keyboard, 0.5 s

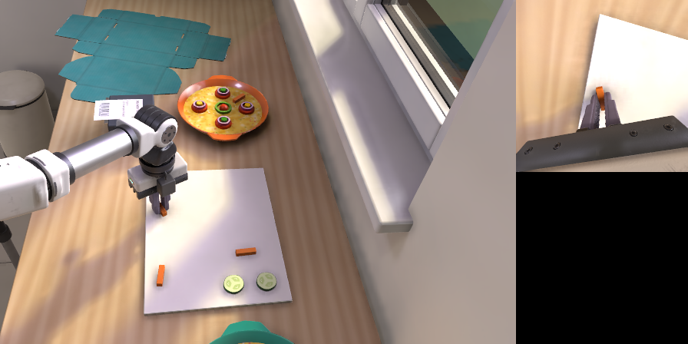R -136 791 652, -1 100 -1, 81 1 58, 11. Base. Camera 815, 7 71 70, 100 -10 0

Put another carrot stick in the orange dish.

> d7 r46 w36 q2 x1
